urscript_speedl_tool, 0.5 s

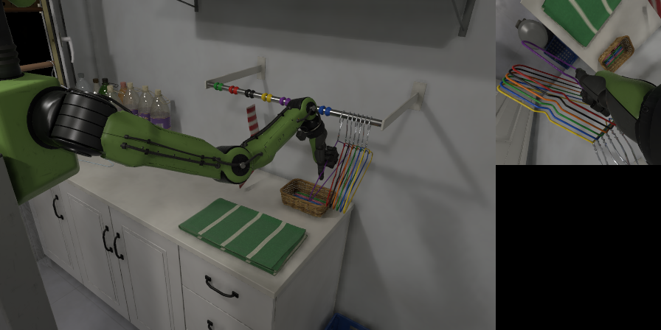R 299 508 983, 86 40 -31, -19 83 53, 0, tips 54 100 78, 23 47 56, 5 45 53, -12 43 51. Base. Camera 1733, 1 46 89, 100 -2 0

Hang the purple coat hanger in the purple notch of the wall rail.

speedl(in_tool([0.000, 0.002, 0.000, -0.01, 0.01, -0.01]), a=5)
rq_move(255)
set_thumb([0.000, 0.000, 0.000])
set_index([0.000, 0.000, 0.000])
set_middle([0.000, 0.000, 0.000])
set_ring([-0.002, 0.000, -0.007])
set_base([0.000, 0.000, 0.000])
